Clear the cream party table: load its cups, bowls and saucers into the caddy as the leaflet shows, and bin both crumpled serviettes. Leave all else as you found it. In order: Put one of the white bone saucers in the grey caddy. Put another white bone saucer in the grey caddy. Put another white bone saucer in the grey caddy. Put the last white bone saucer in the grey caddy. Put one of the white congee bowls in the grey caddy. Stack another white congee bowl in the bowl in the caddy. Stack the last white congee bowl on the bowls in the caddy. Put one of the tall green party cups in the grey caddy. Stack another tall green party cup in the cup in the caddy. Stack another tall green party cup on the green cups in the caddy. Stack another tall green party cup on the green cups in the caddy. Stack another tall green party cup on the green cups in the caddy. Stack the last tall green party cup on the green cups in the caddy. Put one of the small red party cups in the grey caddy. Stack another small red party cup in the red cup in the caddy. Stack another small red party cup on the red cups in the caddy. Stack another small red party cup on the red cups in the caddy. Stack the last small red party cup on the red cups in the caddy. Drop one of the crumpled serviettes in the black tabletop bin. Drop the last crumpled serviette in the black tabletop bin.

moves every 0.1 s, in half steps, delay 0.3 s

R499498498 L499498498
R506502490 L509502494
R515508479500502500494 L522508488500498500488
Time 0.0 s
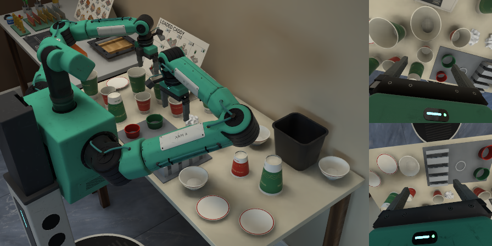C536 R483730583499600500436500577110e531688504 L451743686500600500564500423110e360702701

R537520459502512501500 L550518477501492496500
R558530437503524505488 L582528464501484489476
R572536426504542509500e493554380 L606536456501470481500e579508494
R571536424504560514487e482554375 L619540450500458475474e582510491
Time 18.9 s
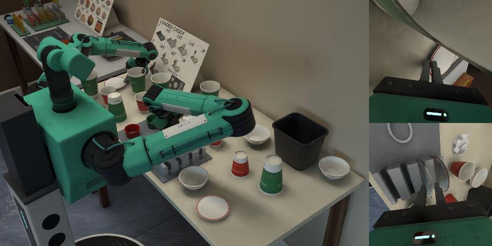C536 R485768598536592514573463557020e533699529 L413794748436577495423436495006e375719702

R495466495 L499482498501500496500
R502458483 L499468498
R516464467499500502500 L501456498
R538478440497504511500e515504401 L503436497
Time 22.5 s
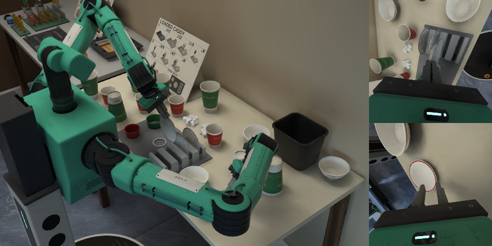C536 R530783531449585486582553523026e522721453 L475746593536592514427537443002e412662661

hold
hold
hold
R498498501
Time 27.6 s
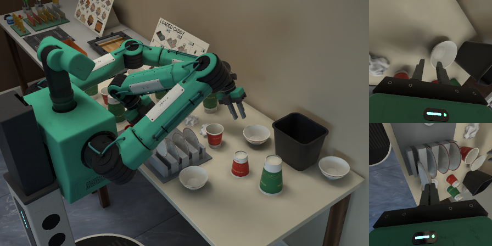C536 R463752585550586495568464564002e512670548 L548775629535591477577458452030e439711661

hold
hold
hold
R499500498
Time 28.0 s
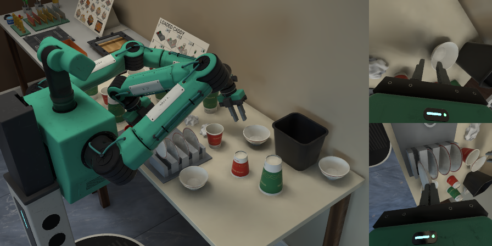C536 R463752585550586495568465564002e512671548 L549775629536591478577458452030e439711661

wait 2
R498500499 L498500499
R497516503500498500500 L503508495
R496534507500496500500 L508518490
R498550507 L512530484
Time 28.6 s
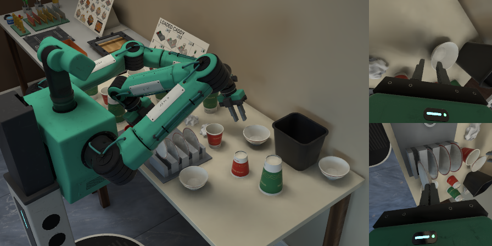C536 R463752585550586495568465564002e513671548 L549775629536591478577458452030e439711661

R497556503500498500500 L514538484
R496550501 L512534484
R498538499 L508526490
R498526499 L504516493
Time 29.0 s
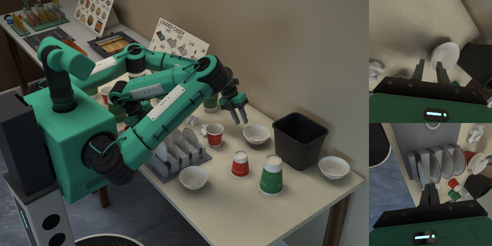C536 R463761586550586495567465566002e513677555 L551780627535591478577458452030e442716657

R496516499500500500518 L503512495499500498470
hold
R498502501 L498500501500500500500
hold
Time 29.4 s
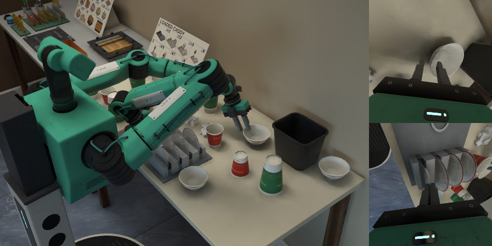C536 R463769586550586496566465566003e513681558 L553786625536591478577458452030e444719655

hold
hold
R494482500 L498490499
R494462500 L498480499
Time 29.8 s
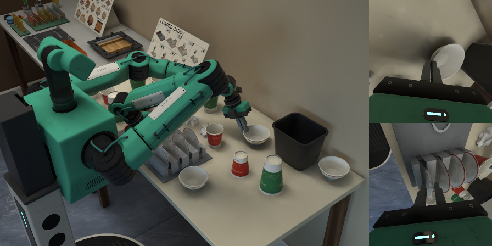C536 R463770586550586496566465566020e513681558 L554787625536591477577458452004e444720655

R503444497e503464462 L496466499e501482498
R520434491504504499500 L492458500e497476503
R558436483510514499500 L478446502500504500500e486466516
R595446475517524502500 L459436502502510499500e476460533
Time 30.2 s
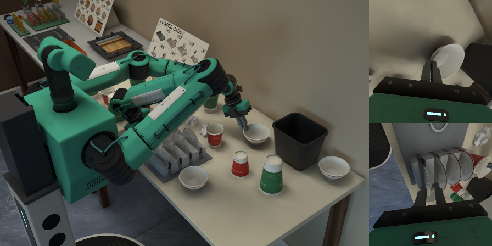C536 R463762586550586496566465566020e513677554 L553783625535591478577458452004e443717655

R619460471528538503500 L441424503505522503500e462454543
R622474470536550503503 L422416504505536505500e456454547
R621484473540558504500 L405412508506548507500e451456548
R617492474543562505500 L393416509504556507500e445462550
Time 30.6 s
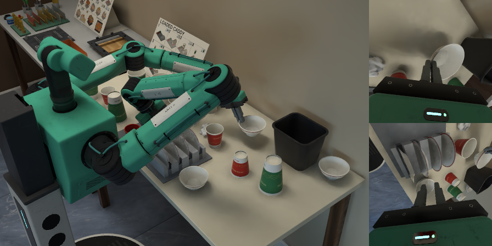C536 R482751582548588498577458548020e523674526 L546770625533592477573460445004e438707662

R617496474543564507500 L385428509503560505500
R620498475544566509503 L377442511502562506500
R620500475544568511500 L369462512500562506500
R618500476542566512500e490556406 L366482510497560505500e430508556
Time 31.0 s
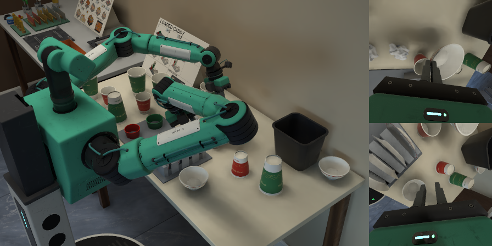C536 R508749575544590505590456495023e529686492 L524753627519594471547465419004e425698673

R619500473541568514500e485548419 L362504511495562503500e428520556
R619498473539568515500 L365522513490562503500e427534554
R620500475539568517500 L373544512488558503500e432546549
R620500477538568517504 L381562510490552503500e440550540
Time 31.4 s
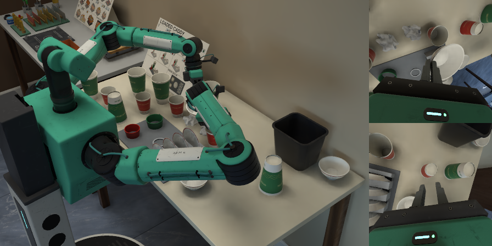C536 R535749569540591513577475441026e527699470 L496749630502594465507465406004e409699686

R620500475536568520500 L401572507492540500500
R619500473537568521500 L421572508492526500500
R622504475537568521500 L452558504
R618510476535566522500 L480538501
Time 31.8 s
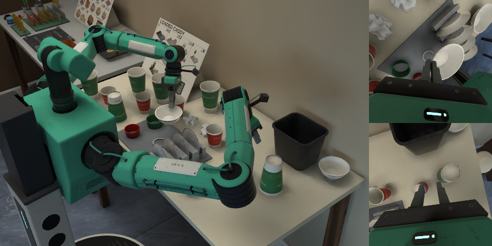C536 R561749564535592519538505408030e525706461 L472761632488591461473460413004e395708695

R620520475533568524500 L494520500
R616530476532566527500e515506527
R614546478527558524500e520506538
R610560478522548521500
